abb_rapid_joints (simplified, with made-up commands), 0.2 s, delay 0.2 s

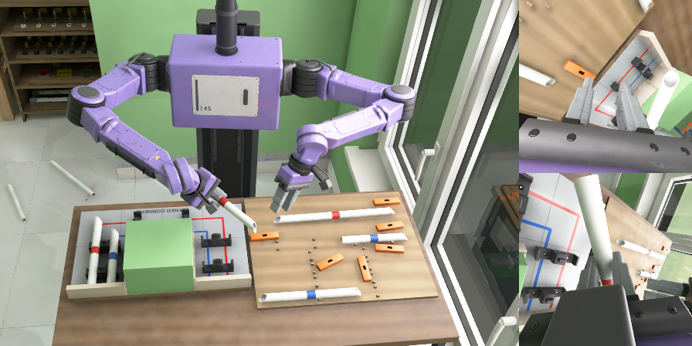R joints 106 28 73 87 116 91 -23, 453 -7 176, -42 44 -79, -56 56 61, 21. L joints 100 66 87 123 -63 -81 -60, 474 165 172, 26 -33 -91, 57 -70 42, 33. Torso joints 700. Base. Camera 1578 57 1349, -72 3 -69, 0 100 4
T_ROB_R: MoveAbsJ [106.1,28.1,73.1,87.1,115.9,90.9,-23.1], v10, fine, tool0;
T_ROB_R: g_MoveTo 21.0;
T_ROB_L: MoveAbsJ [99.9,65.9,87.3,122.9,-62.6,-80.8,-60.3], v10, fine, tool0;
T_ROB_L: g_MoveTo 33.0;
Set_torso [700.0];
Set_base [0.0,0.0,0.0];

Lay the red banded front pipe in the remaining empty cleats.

T_ROB_R: MoveAbsJ [110.4,9.0,66.4,69.1,103.2,114.1,-67.5], v400, fine, tool0;
T_ROB_R: g_MoveTo 0.4;
T_ROB_L: MoveAbsJ [101.9,84.0,78.1,133.0,-64.6,-97.6,-25.2], v400, fine, tool0;
